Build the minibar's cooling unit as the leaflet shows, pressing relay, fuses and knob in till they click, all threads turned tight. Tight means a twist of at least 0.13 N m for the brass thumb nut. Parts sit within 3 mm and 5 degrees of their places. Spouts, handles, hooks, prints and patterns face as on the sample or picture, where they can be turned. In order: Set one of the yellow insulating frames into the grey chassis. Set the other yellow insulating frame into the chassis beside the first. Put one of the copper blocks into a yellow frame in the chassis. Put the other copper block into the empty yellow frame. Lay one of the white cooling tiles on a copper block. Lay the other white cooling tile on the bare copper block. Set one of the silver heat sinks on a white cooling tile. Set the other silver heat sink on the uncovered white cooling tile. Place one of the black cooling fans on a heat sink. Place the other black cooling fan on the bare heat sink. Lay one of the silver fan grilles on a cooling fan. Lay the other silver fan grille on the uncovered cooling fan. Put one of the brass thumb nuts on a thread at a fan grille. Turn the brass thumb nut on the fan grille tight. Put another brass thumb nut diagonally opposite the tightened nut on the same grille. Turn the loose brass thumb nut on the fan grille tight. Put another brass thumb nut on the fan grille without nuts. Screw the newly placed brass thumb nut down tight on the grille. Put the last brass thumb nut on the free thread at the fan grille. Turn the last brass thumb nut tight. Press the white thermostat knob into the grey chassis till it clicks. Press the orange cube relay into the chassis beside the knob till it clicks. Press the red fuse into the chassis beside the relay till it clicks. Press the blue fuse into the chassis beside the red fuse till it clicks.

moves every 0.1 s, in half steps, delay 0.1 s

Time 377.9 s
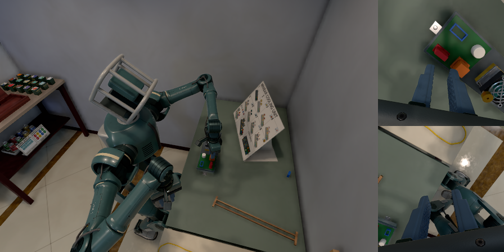C544 R472685338500600500411500454031e423661291 L524720419500600500468500595020e517652493

L500500500501420502500
L500500500500440500500
L500500500500462500500e496488497
L498500501500482500500
L500500500
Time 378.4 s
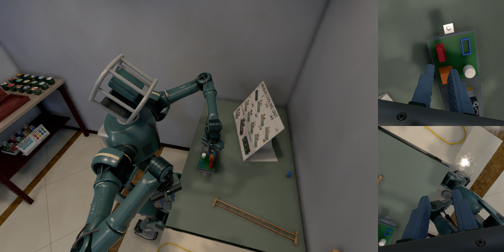C544 R472685338500600500411500454031e423661291 L524720419500600500422500562020e517650493

hold
hold
B500500499
B500500494
B501499486
B502499478
